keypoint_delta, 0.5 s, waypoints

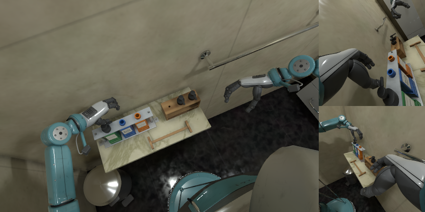R 244 668 289, -34 77 -55, -84 0 53, 66, tips 15 6 124, 21 87 125, 4 88 125. L -235 674 265, 19 95 26, -57 32 -75, 47, tips 12 -14 124, 21 -76 125, 4 -76 125. Base. Camera 859, -7 92 40, 100 7 0

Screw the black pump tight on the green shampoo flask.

R500500500504500497496500502t500500500i500500500m500500500 L514480472499498491483508493t503495500i500500500m500500500 B500500500
